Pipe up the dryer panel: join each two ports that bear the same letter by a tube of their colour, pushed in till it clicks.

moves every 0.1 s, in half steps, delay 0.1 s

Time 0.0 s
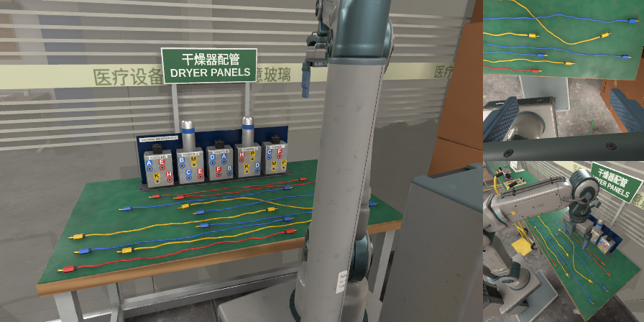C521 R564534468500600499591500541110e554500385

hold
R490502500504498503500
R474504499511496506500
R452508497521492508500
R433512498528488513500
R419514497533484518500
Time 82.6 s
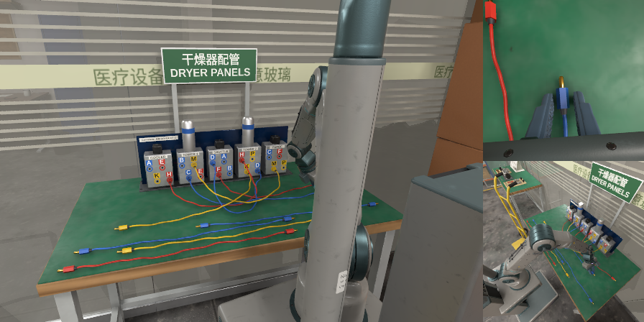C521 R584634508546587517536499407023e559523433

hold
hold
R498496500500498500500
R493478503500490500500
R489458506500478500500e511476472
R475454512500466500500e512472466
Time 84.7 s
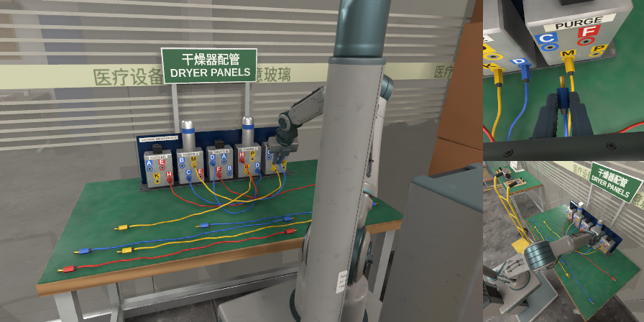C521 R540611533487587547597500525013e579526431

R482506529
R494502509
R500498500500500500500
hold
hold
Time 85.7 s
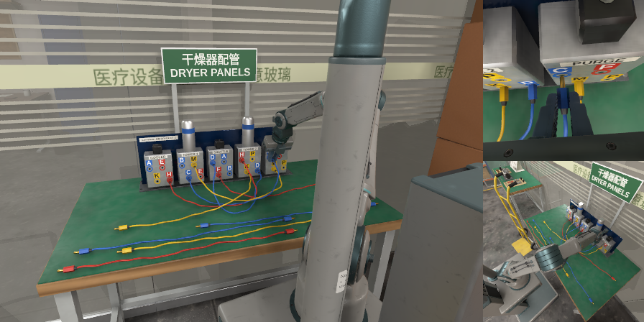C521 R537612540485587547596500529013e579531436

R492498521e493514515
R494500523
R494500523
R493500525
R494500523
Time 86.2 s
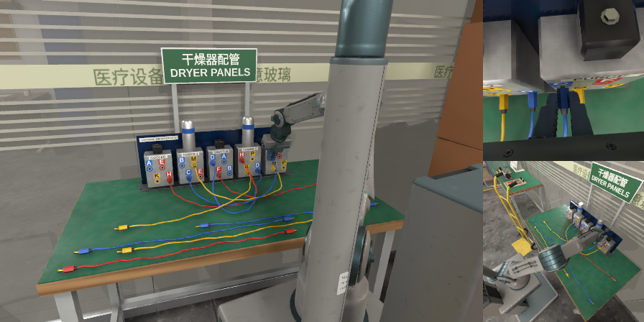C521 R536612543486588546596500529013e578535440

hold
hold
R499500508
R502502498
hold
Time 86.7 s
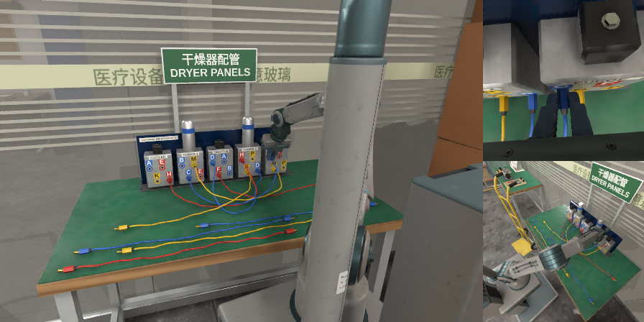C521 R536612543486588546596500529013e578535440

R500500498
R500500498
hold
R500500498500500500510
R500500498500500500507
hold
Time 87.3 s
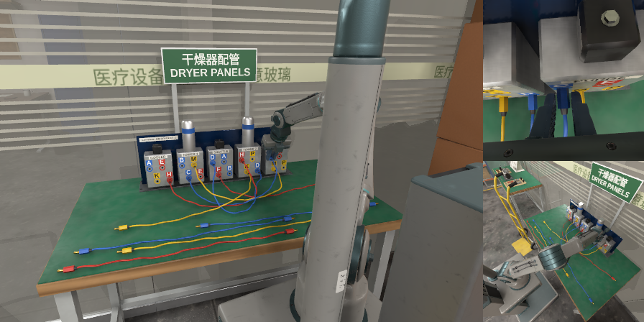C521 R536612543485587547596500529021e578534439

hold
hold
hold
R507482483500506500500
R519464463500516500500
R538460448500528500500
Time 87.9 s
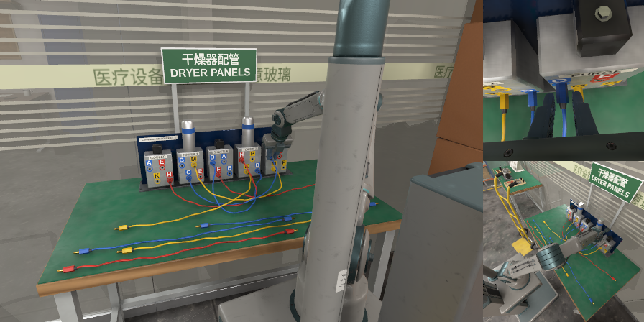C521 R537610541487587548597500526020e578532437

R555470445500540500500
R570488460500548500500e476456453
R579502478500552500504e480476476
R586518498498552500500
R586526508498552500500
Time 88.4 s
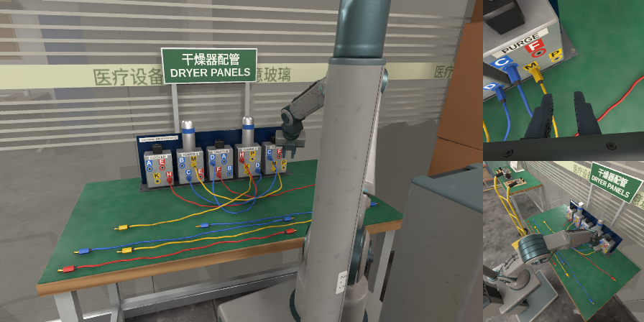C521 R558606531510587549598500480024e572519425

R587530514500552500500
R588530516500552500500
R590530517500552498500
R588532516500552498500e503538541
R588532516500552500500
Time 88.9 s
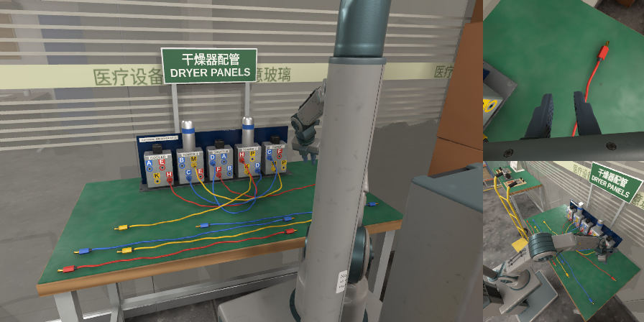C521 R582615535532587538577500436024e570526434

R588530516500552500500
R579528515500546500500
R567524512500540500500
R555518510500532498500
R537514507500522498500
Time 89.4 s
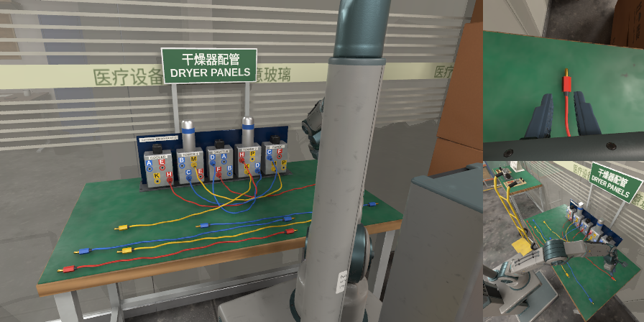C521 R601621539544587523546500411024e572536443

R518506503500510500500
hold
hold
hold
R500500500
R500504500
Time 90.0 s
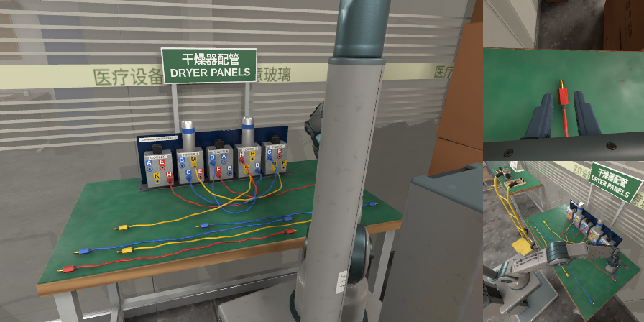C521 R604623540546587519540500408024e572540446

R502518502
R503534505
R503540505502498500500
R501540504
R502532502
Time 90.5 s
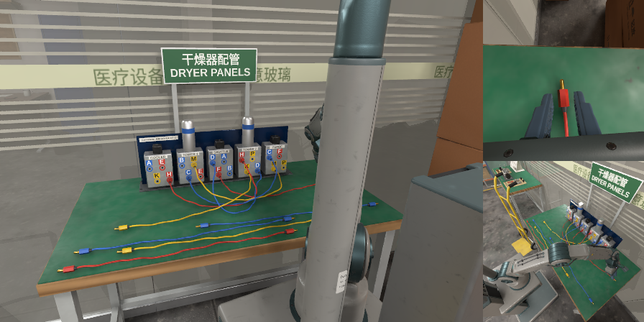C521 R605629540545587520541500409024e572543448

R500524500
R500514498
hold
hold
hold
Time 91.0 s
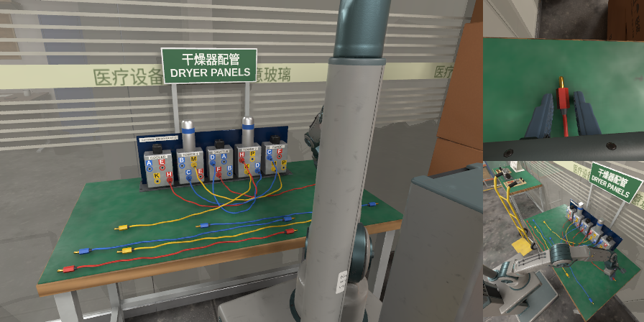C521 R605634541545587521541500409024e572545449

R500498500500500500476
hold
R500500500
hold
R496488499500494500500e507492493
R490468498500486500500e510474481
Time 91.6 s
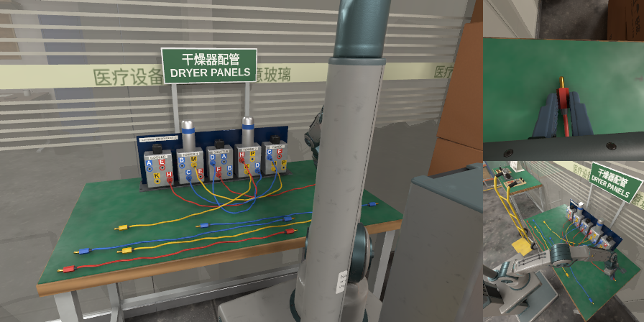C521 R605634541545587521541500409014e572545449

R479454494500474500500e507458471
R461454493500462500500e505450462
R447462490500454500500e504448458
R439468487500450500500e504452458
R434474486500450500500e508458459
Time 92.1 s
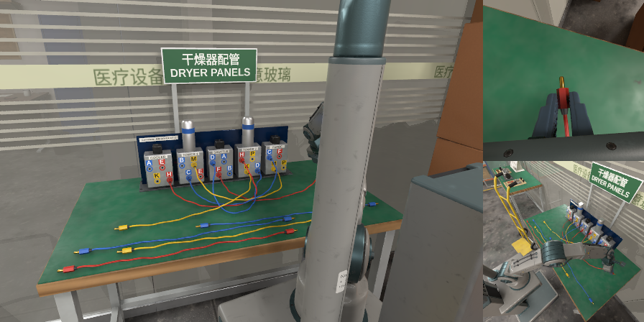C521 R595623539536587534568500427014e574534441

R432476485500450500500
R434476486500448500500
R434476486500448500500
R432476485498448500500
R432476483498448500500
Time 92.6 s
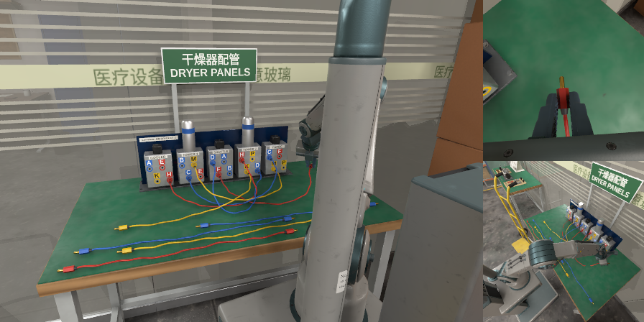C521 R575616534514587548596500473014e578524429

R432476485500448500500
R430478491500448502500e539506485
R430486503500452502500e540520501
R433490520500456500500e533532520
R441498534500466500500e518540536
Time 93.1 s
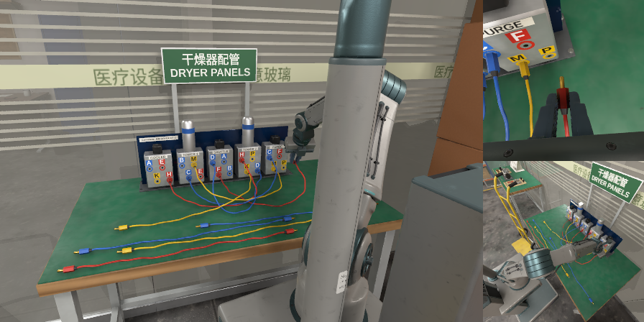C521 R556611534491587549598500519014e587527428

R455508545500480500500e502542543
R473510538500492500500
R488504518500498500500
hold
hold
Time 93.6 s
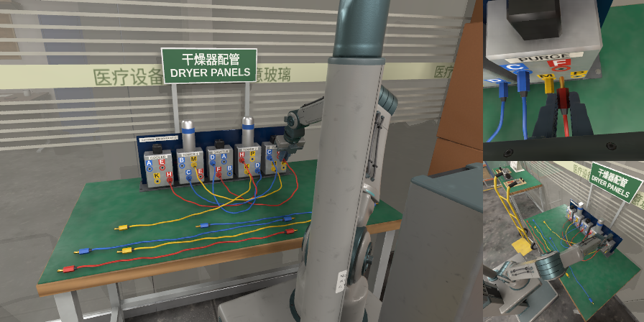C521 R549612541486587548596500528014e586533435

hold
R499500506
R498500512502500500500
R495500513
R495498513
R495498517
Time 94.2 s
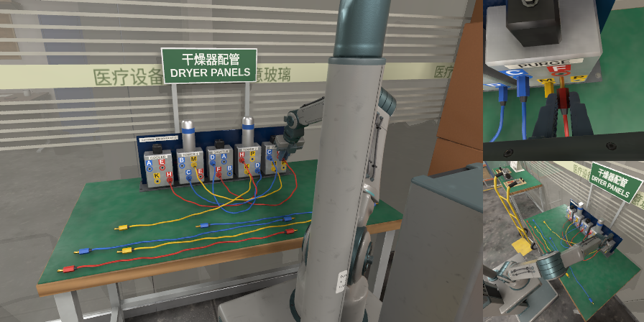C521 R549612543486586548596500528014e586534436

R494502521
R494500523
R494500523
R493500525
R493500525
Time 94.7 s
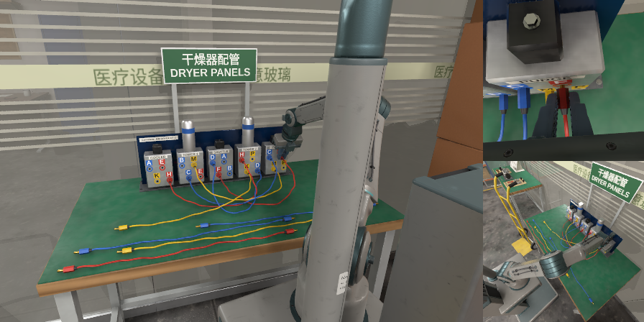C521 R548612546486587547596500528014e584537439

hold
R497500516
R499500508
R502500498
R503500496
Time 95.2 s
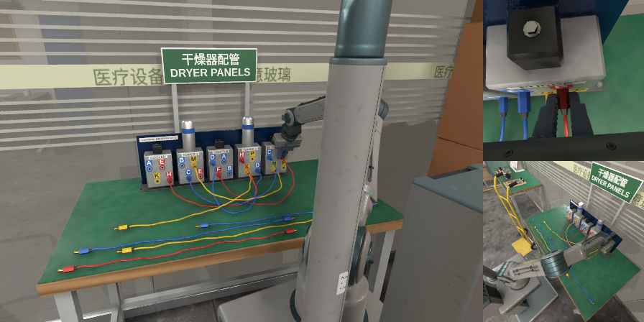C521 R547612547486587547596500528014e584537439

hold
hold
R500500498500500500510
R500500498500500500506
hold
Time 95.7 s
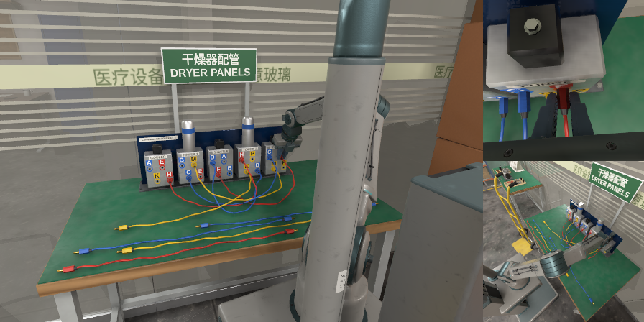C521 R548612547486586548596500528024e584537439

hold
hold
hold
R498480477500492500500
R492462454500484500500
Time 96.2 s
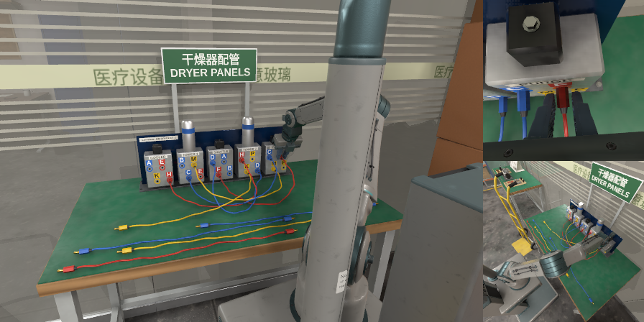C521 R547611545485586548595500530020e585535437

R468458429500474500500e527466452
R437472413500466500500e523466451
R413486409500464500500e511470461
R398496412500462500504e500478476
R389508418498462500500e494490491
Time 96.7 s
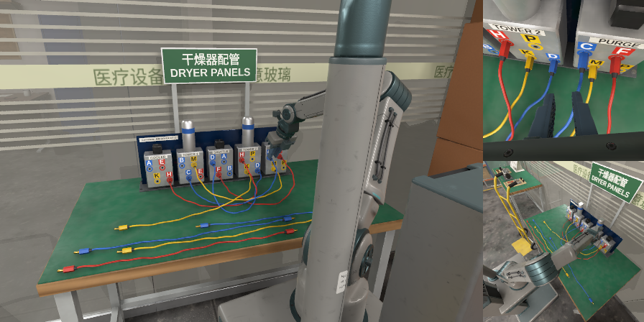C521 R530604523472586542582499557024e589526426

R386514424498462500500
R384516425498462500500
R384518425500462500500
R385518428500462502500e477510526
R385518428500462502500e474516532
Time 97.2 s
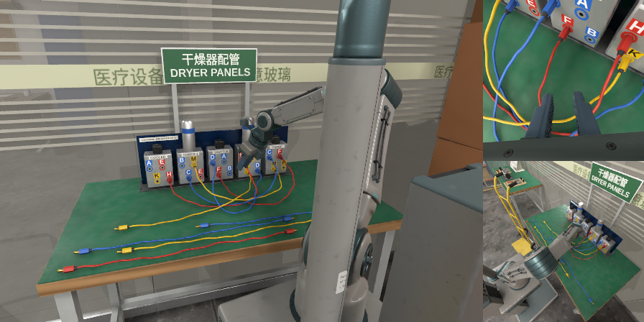C521 R502608504460586531560499580024e584526428

R387520428498464500500e465518536
R386518426498464500500
R385516428500462500500
R387516428500462500500
R387518428500464500500e439530542
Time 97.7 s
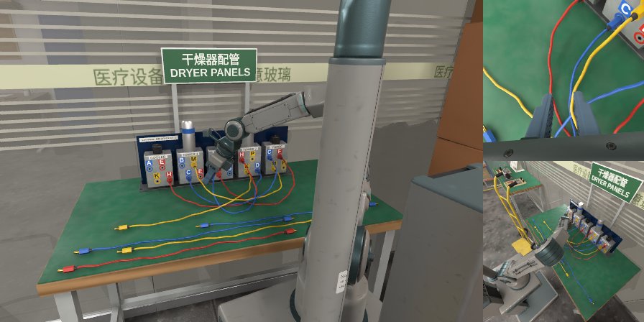C521 R471613484452587515528500596024e573530437

R387518428500464500500
R387516428500464502500
R388516426500462502500
R390518427500462500500e414546535
R389518429500464500500e407550530
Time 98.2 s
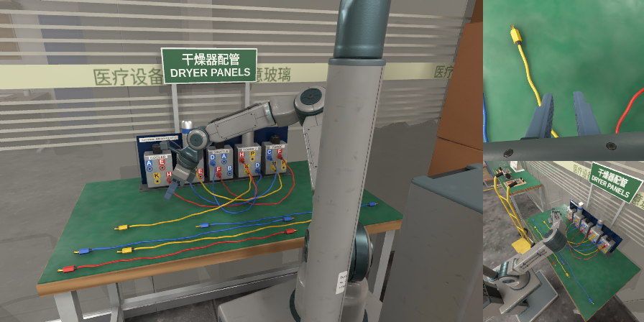C521 R440618464450587497493500600024e554539447

R391516431500466500500e403550521
R396516434500466500500e404550513
R413514443500472500500e416544505
R431510455500478502500
R451506467500484502500
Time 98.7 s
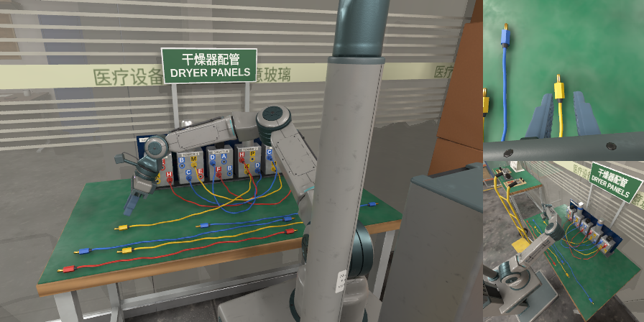C521 R412622445454587481462500593024e525554452

R466504477500488500500
R482502488
R494500497
hold
hold
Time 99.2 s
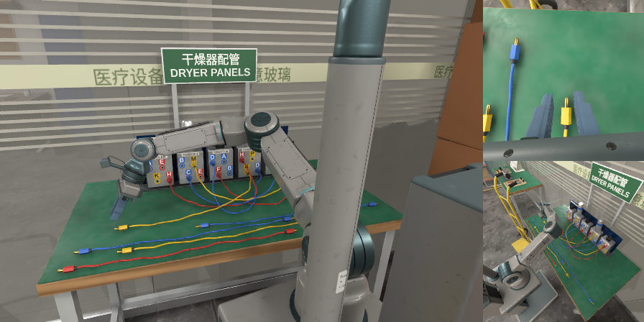C521 R407623442455587479457500590024e519556451

R511516506500506500500
R524530513500512500500
R526538513502514502500
R521538510502512502500
R513534505
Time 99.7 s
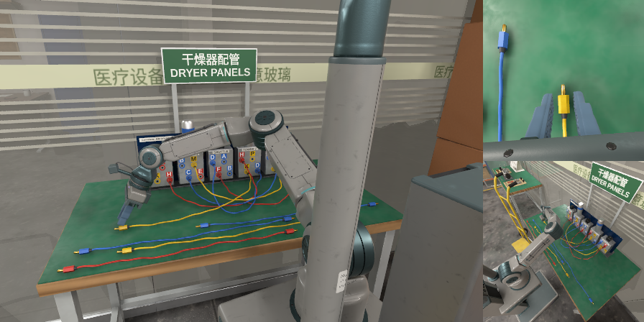C521 R412630445452586483466499594024e524555452

R506526503
R500514500
hold
R500500500
hold
R500500500500502500476
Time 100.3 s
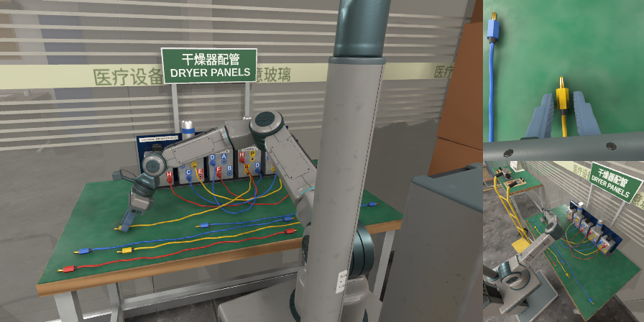C521 R412634445452586484466499594024e523556452

hold
hold
hold
R502496500
R503478507500512500500e505484495
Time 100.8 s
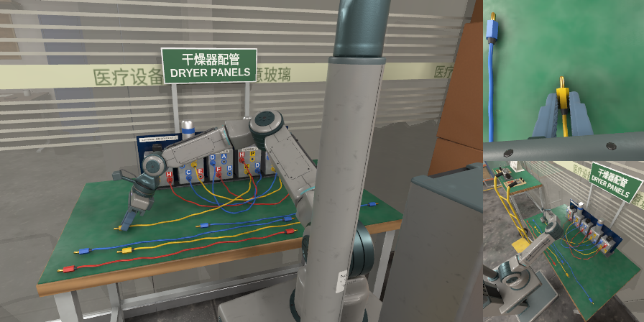C521 R412634445452586484467499594014e523556452

R503462517500526500500
R509462530500538500500
R514472545500548500500
R516482556500554500500
R517490560500556500500
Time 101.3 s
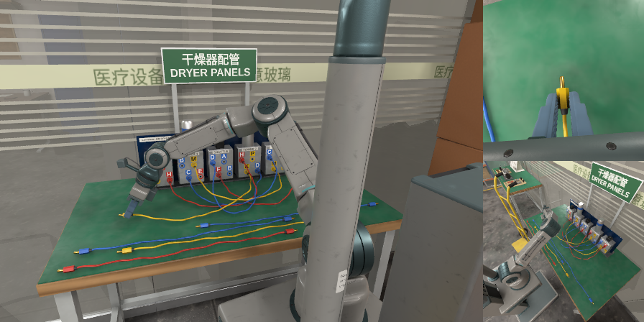C521 R415626455450586502504500600014e525541444

R519492563500558500500
R519492563500558500500
R519494563500558500500e473472460
R519496563500558500500e470482466
R521496563500556500500e465486467
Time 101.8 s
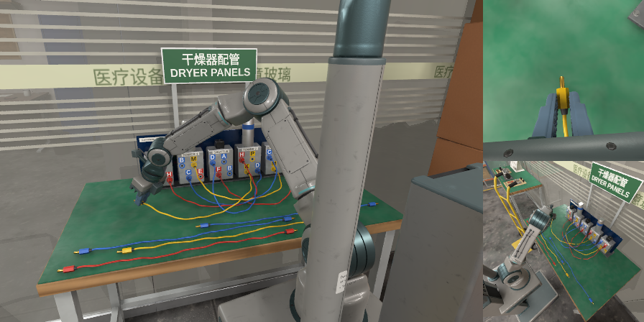C521 R420625472458587528556500583014e518532433

R519492563500556500500e463492471
R519496564500558500500e463504481
R518498568500558500500
R514502576500552500500
R507506581500546500500
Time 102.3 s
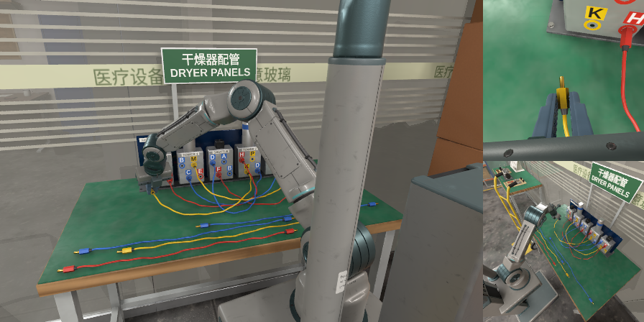C521 R424624488476587544588500548014e510532429

R500510577500532500500
R494512564502518500500
R497508538
hold
R500498500500500500500
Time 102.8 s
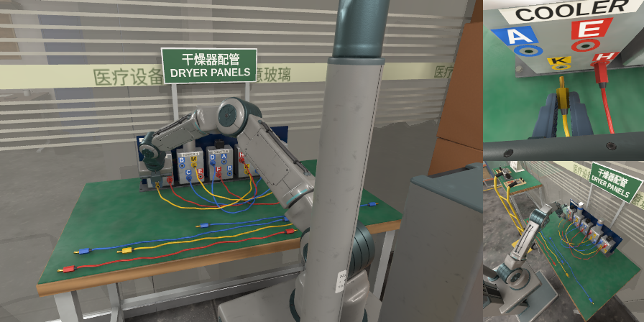C521 R424626504486586548596500528014e503543433

R500500500
hold
hold
R499500504
R498500512500502502500
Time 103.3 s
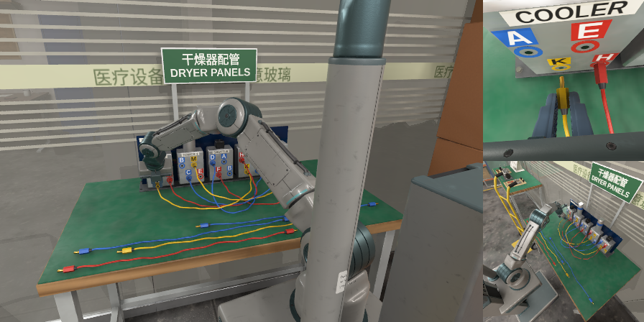C521 R424626504486587548596500528014e502544434

R497500516
R495500515
R495500517
R494498519
R494500521502500500500
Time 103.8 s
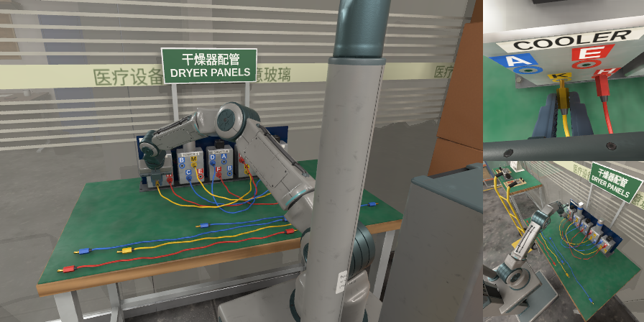C521 R423626508486587548596501527014e502547435

R493500525
R494500523
R494500523
R494500519
hold
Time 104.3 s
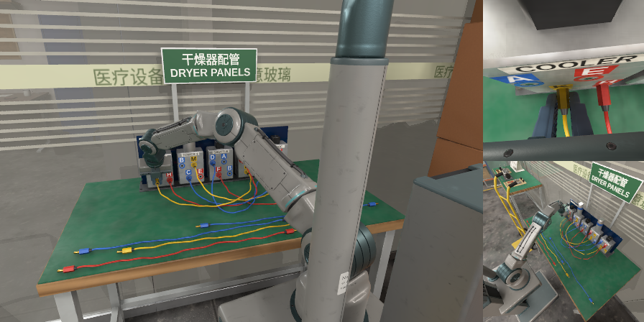C521 R422626511487587547596500527014e500551437

R496500511
R500500502
R500500498
R500500498
hold
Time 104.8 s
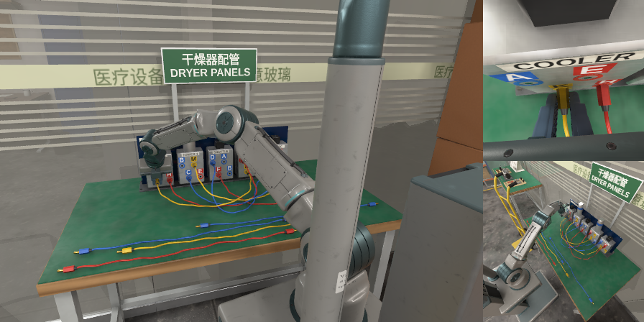C521 R422626511485586548596501528014e501549436

hold
hold
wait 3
R500500498500500500510
R500500498500500500506
R500498498
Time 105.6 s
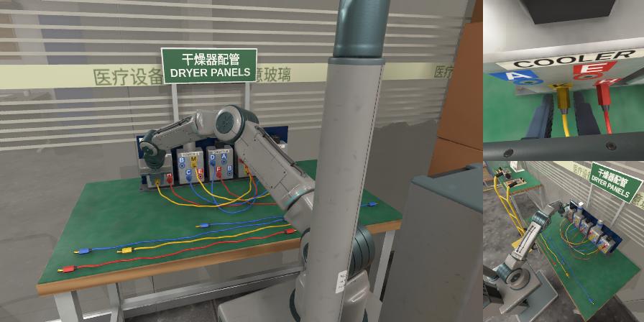C521 R422626510485586548596501528023e501549436

hold
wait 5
R502500502
hold
hold
hold
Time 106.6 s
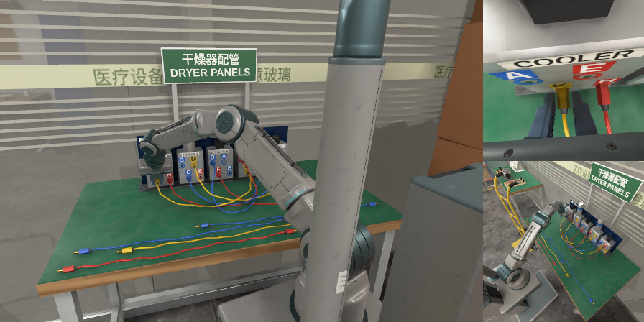C521 R422626510485586549596501528020e501549436

R506480479500492500500
R516462458500484500500e539446489
R532456439500470500500
R546470429500458498504
R557482425500450498500
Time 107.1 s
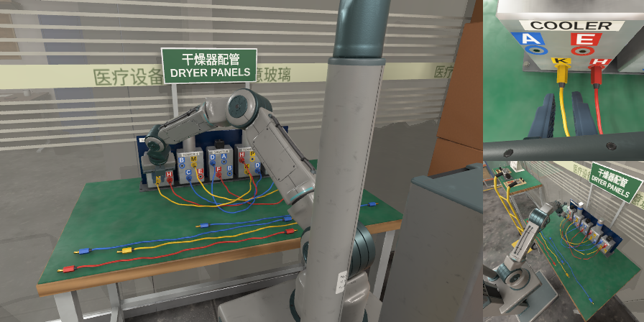C521 R428619498476586545588500547024e513534432

R563494424498446500500
R567504425498444500500
R567508425500444500500e602472507
R566510427500444500500
R570510430498446500500
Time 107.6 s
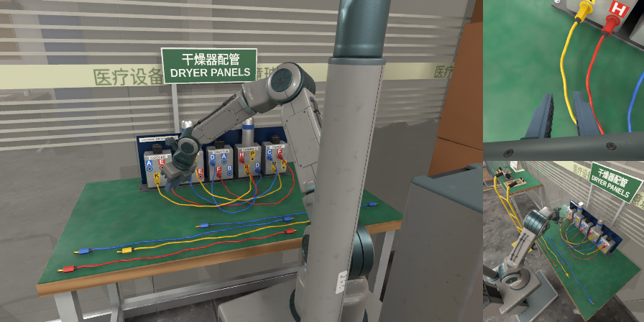C521 R444619480458586530558500582024e534523431

R570510428498446498500
R569510425498444498500
R568510427498444500500
R568508429498446502500e616554532
R563508434498450500500e605558528
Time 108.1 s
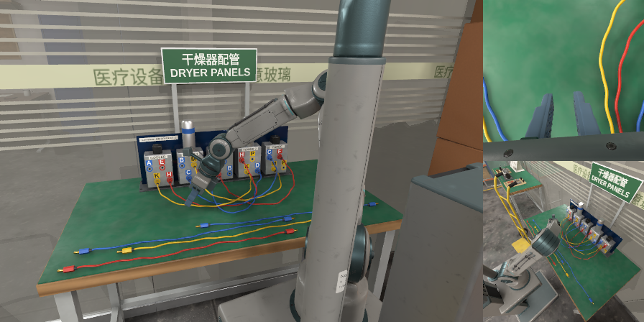C521 R463621460450587505510500599024e563526436

R555506443500456500500
R543506455500464500500
R530504469498476500500
R515502484498488500500
hold
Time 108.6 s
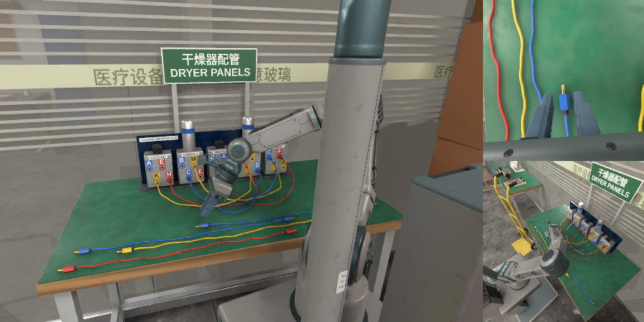C521 R475622448451587489478500597024e583537440

hold
hold
R500518502500498500500
R501538504
R501544504
R500538502500498500500
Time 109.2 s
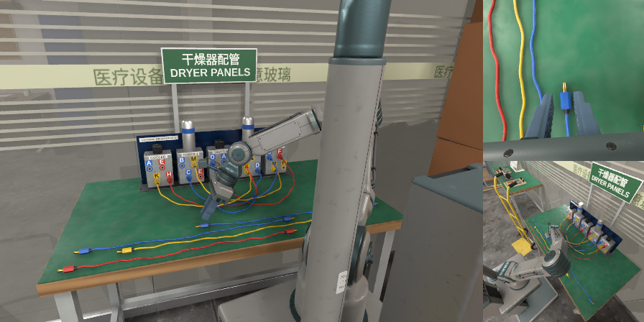C521 R475628448451586488476500597024e582540442

R500532500
R500524500
R502512500
R500504500
hold
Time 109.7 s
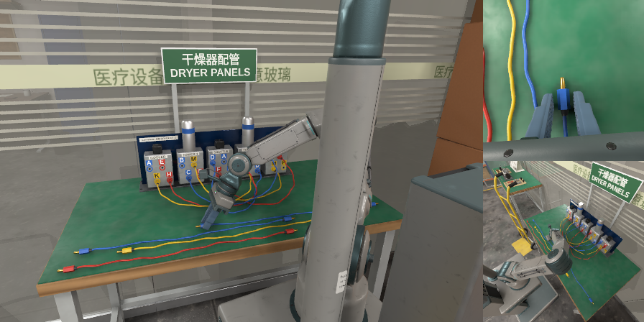C521 R475634448451586488475500597024e581542444

R500500500
R500500500500500500476
hold
hold
hold
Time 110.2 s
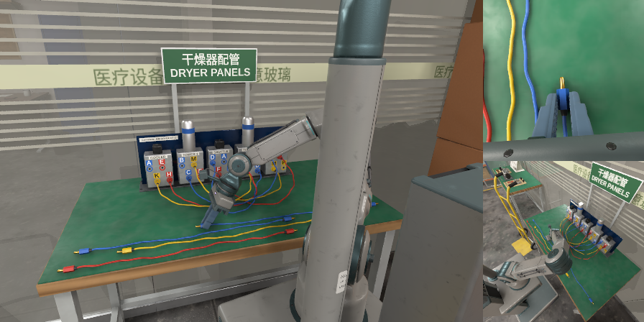C521 R475634448451587488475500597014e581542444

R500496502500502500500
R497476508500512500500
R493454515500524500500
R486446532500536500500
R477450549500546500500e463438459
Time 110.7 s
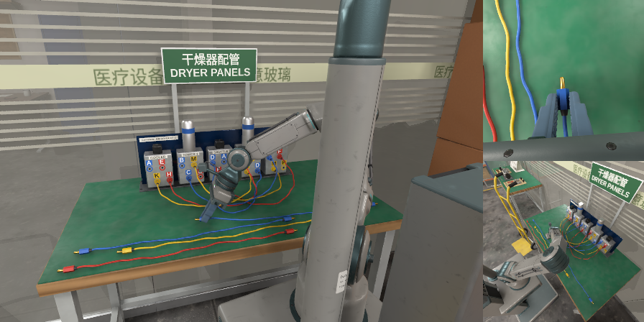C521 R474626452450587496492500600014e578533438

R471456560500552500500
R470462566500556500500
R469466568500556500500
R467466569500556500500
R469468569502556500500
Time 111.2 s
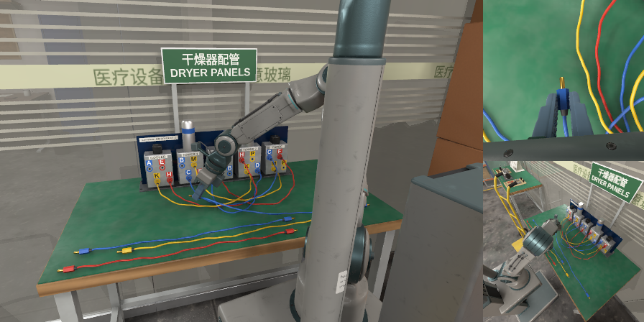C521 R466617468454587518537501593014e564520429

R469472569502556500500
R468478571502554500500
R468482573500554500500e423504498
R468488575500556500500e427518511
R467494579500556500500
